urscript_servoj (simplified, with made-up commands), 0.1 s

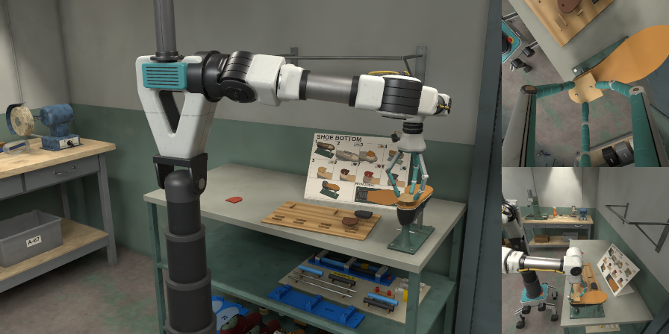R joints 45 82 -55 80 -94 79 -115, 443 -573 991, 0 0 -100, 37 -93 0, 48, tips 0 -31 199, 25 15 199, -27 16 199. Torso joints 507. Base. Camera -1046 -797 1501, 85 45 -27, 46 -88 -3
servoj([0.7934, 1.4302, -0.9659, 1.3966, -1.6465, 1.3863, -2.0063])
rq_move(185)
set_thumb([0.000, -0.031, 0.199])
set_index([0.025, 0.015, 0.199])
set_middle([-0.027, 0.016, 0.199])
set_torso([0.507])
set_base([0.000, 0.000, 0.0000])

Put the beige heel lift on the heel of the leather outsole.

servoj([0.7834, 1.4249, -0.9708, 1.3896, -1.6476, 1.3704, -2.0085])
rq_move(207)
set_thumb([0.000, -0.020, 0.197])
set_index([0.010, 0.006, 0.195])
set_middle([-0.013, 0.008, 0.195])
